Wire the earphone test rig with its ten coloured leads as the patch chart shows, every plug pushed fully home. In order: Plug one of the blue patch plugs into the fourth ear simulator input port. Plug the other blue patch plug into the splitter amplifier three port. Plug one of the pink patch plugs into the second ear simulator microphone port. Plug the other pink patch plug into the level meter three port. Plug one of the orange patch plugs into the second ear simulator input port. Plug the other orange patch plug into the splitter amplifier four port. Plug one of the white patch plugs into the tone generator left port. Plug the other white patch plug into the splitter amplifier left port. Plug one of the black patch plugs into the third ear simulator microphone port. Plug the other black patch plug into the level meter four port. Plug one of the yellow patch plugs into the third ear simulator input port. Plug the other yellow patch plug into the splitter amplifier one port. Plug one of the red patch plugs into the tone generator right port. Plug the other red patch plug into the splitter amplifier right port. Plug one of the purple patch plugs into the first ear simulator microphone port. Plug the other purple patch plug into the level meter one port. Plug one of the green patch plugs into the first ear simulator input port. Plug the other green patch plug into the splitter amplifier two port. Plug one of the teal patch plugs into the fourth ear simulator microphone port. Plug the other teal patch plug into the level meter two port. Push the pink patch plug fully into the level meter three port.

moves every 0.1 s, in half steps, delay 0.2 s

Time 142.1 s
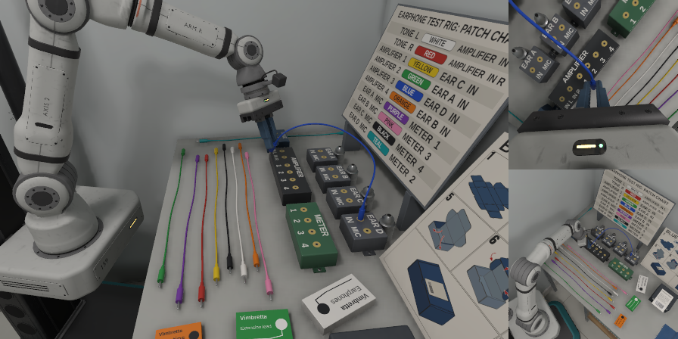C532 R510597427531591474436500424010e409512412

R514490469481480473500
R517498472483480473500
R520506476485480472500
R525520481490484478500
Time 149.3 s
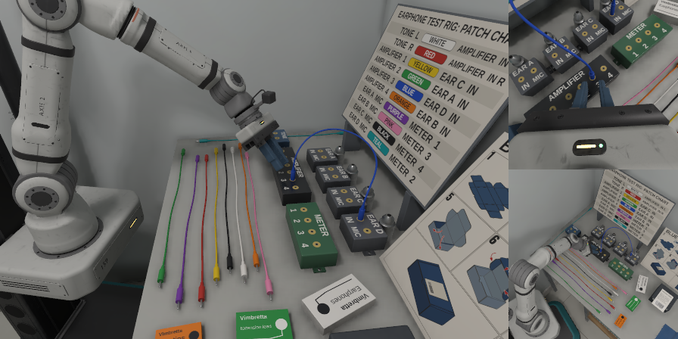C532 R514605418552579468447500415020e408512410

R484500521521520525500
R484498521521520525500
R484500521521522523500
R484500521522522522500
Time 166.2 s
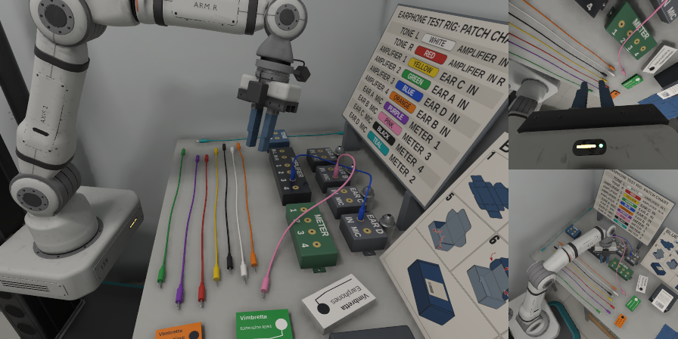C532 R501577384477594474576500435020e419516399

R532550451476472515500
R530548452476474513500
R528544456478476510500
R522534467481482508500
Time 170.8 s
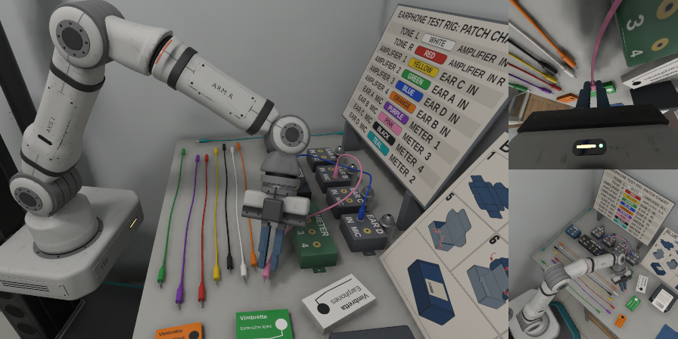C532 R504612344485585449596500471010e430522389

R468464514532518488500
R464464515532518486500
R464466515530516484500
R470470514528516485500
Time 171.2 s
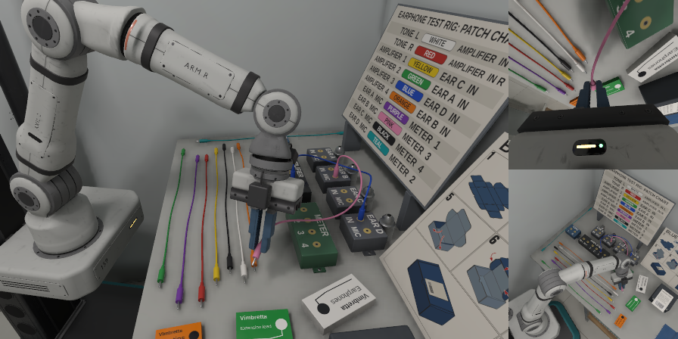C532 R499602347488596475590500457010e419516386

R480474514530518484500
R493480516529518482500
R501482516527516483500
R511486516527516481500
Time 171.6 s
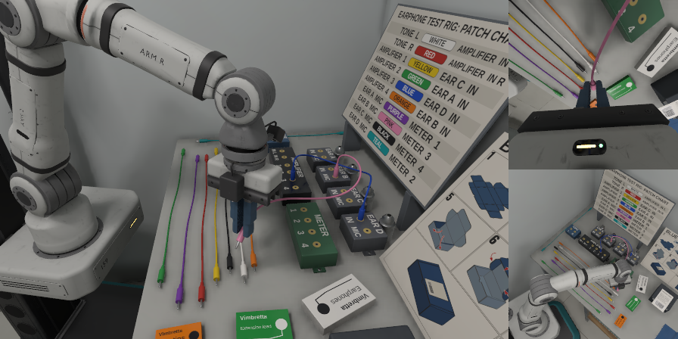C532 R494597350497600495585500447010e411513386

R521488516527518479500
R528490517525518479500
R534494518525516479500
R542498519524516477500
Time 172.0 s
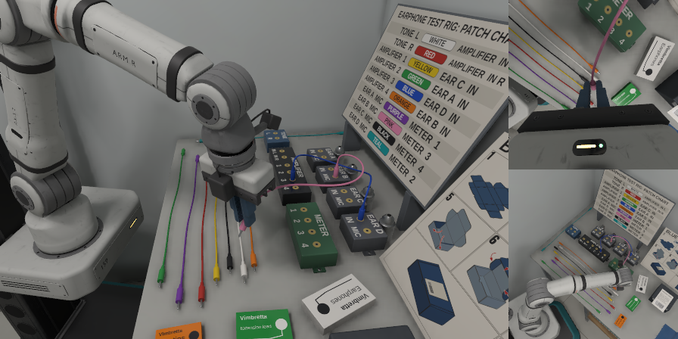C532 R497593354514598516576500435010e407512384

R546498518524518475500
R548498519524518475500
R550498519521516474500
R550500517520516474500
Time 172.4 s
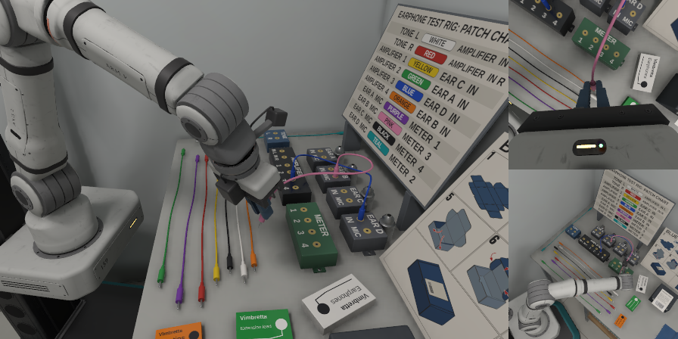C532 R506592358533590530567500426010e408513382

R548502517519518472500
R546506518519518472500
R542514519518516474500
R536528520512512479500
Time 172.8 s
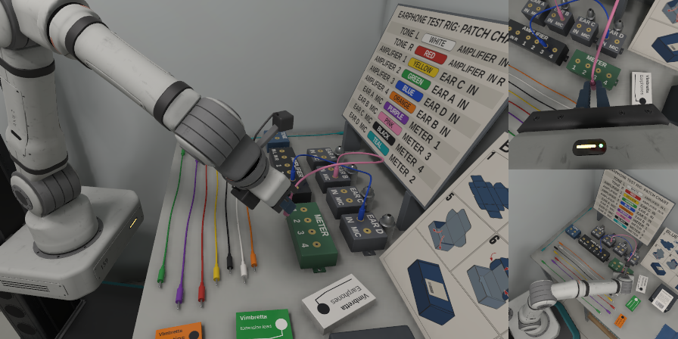C532 R516593361554576537557500418010e409513381

R532536518508508486500
R528536517
R523530514502500498500
R514516508
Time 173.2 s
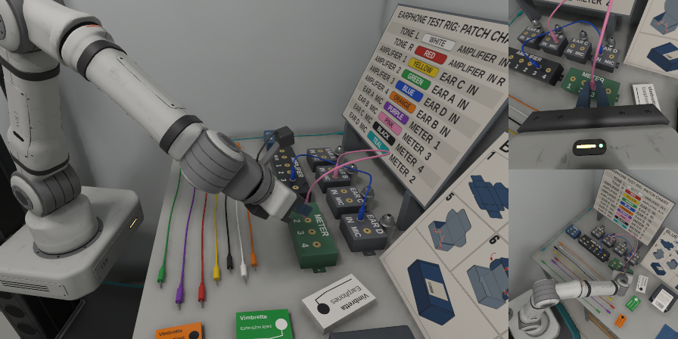C532 R523598365565566538550500414010e412515380

hold
R500500500
hold
hold
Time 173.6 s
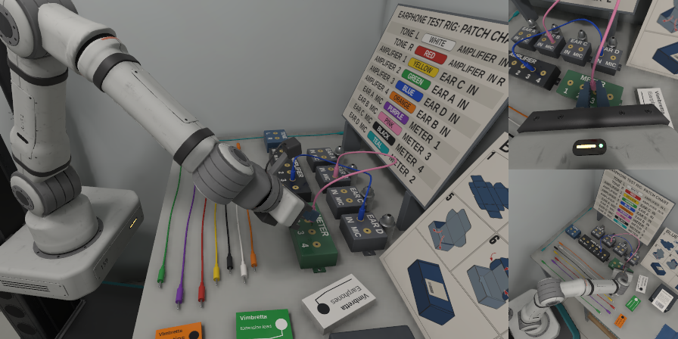C532 R526602367566565538550500414010e416516380

hold
hold
hold
R499506496
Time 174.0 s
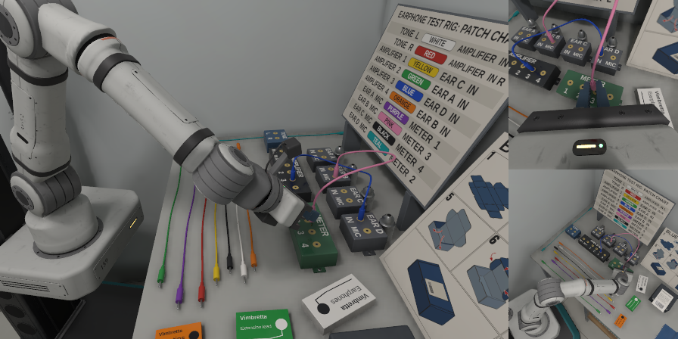C532 R527602367566565538550500414010e416516380

R499512494
R501512494
R500510498
R500512500
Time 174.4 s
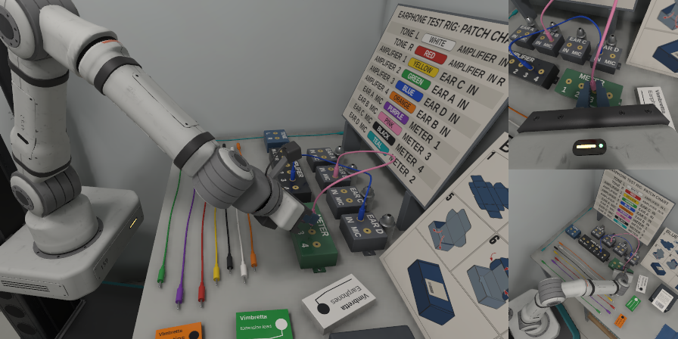C532 R527604366566565539550500414010e417517379

R500514500
R500510500
hold
hold
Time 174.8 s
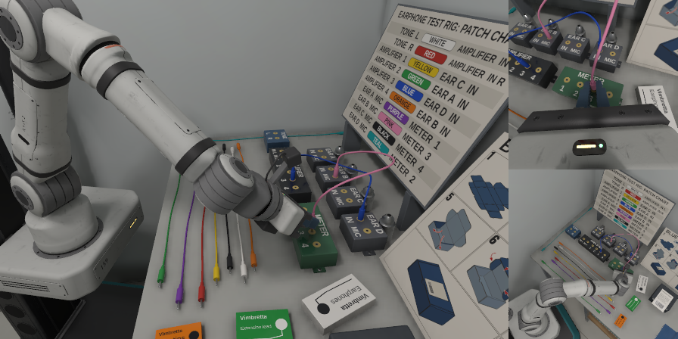C532 R527606366566564539550500414010e418518378

R500510500
R500518500
R500522500
R498522500
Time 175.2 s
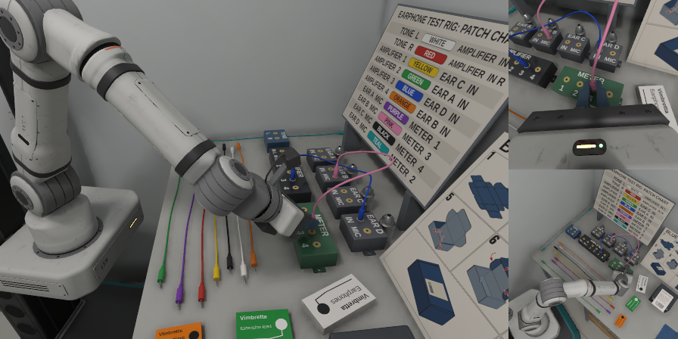C532 R527607366566564539550500414010e418518378

R500528500
R500532500
hold
R498522500
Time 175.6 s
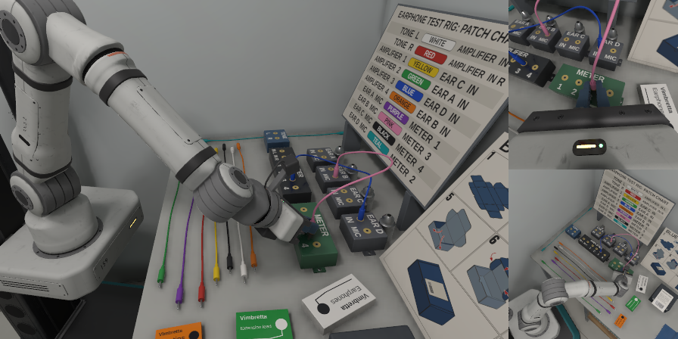C532 R527610366567563539550500414011e419519377

hold
hold
R498512500
R498504500
R498502500
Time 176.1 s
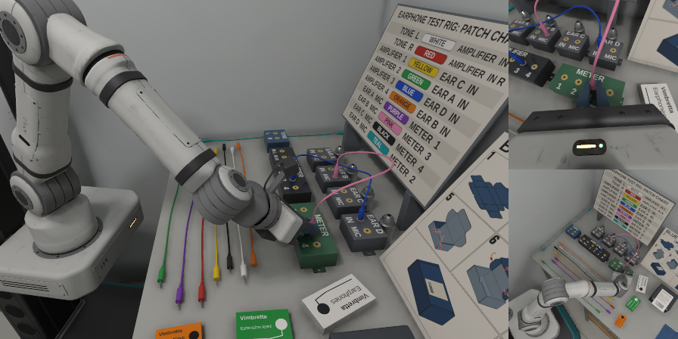C532 R527610366567563539550500414010e419519377

R498502500498500502510
hold
hold
hold
